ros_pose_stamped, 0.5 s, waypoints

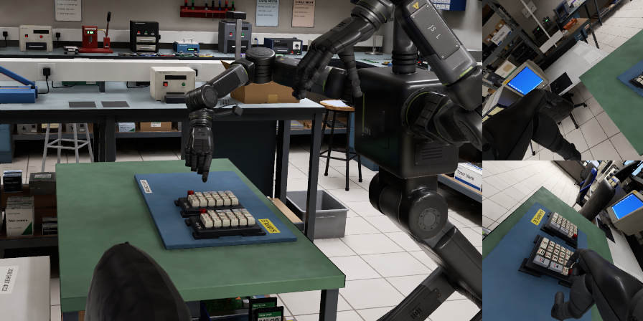R 507 -157 78, -2 -6 -100, 21 97 -7, 34, tips 15 17 107, 14 88 111, 7 43 74, -10 40 66, -21 39 60. L 421 444 411, 0 0 -100, -100 0 0, 96, tips 15 12 123, 21 -106 124, 4 -106 125, -13 -107 122, -28 -104 102. Base. Camera 909 1575 589, -27 -93 -25, -96 27 4
right_pose: {position: {x: 0.5074, y: -0.1569, z: 0.0783}, orientation: {x: -0.108, y: -0.994, z: 0.032, w: 0.004}}
right_gripper: {position: 0.0339}
right_thumb: {thumb_x: 0.0154, thumb_y: 0.0170, thumb_z: 0.1067}
right_index: {index_x: 0.0141, index_y: 0.0882, index_z: 0.1111}
right_middle: {middle_x: 0.0067, middle_y: 0.0435, middle_z: 0.0743}
right_ring: {ring_x: -0.0096, ring_y: 0.0403, ring_z: 0.0661}
right_little: {little_x: -0.0214, little_y: 0.0391, little_z: 0.0597}
left_pose: {position: {x: 0.4208, y: 0.4436, z: 0.4111}, orientation: {x: 0.708, y: -0.707, z: 0.000, w: 0.002}}
left_gripper: {position: 0.0960}
left_thumb: {thumb_x: 0.0151, thumb_y: 0.0120, thumb_z: 0.1231}
left_index: {index_x: 0.0211, index_y: -0.1057, index_z: 0.1242}
left_middle: {middle_x: 0.0040, middle_y: -0.1062, middle_z: 0.1253}
left_ring: {ring_x: -0.0125, ring_y: -0.1069, ring_z: 0.1215}
left_little: {little_x: -0.0281, little_y: -0.1044, little_z: 0.1022}
base: {forward: 0.0000, left: 0.0000, turn_left: 0.000}

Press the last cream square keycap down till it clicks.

right_pose: {position: {x: 0.5238, y: -0.2634, z: 0.1168}, orientation: {x: -0.408, y: -0.913, z: 0.003, w: 0.003}}
right_gripper: {position: 0.0287}
right_thumb: {thumb_x: 0.0164, thumb_y: 0.0170, thumb_z: 0.1067}
right_index: {index_x: 0.0162, index_y: 0.0768, index_z: 0.1078}
right_middle: {middle_x: 0.0067, middle_y: 0.0439, middle_z: 0.0737}
right_ring: {ring_x: -0.0096, ring_y: 0.0403, ring_z: 0.0662}
right_little: {little_x: -0.0213, little_y: 0.0391, little_z: 0.0597}
left_pose: {position: {x: 0.4203, y: 0.4431, z: 0.4112}, orientation: {x: 0.708, y: -0.707, z: -0.001, w: 0.000}}
base: {forward: 0.0005, left: -0.0005, turn_left: 0.000}
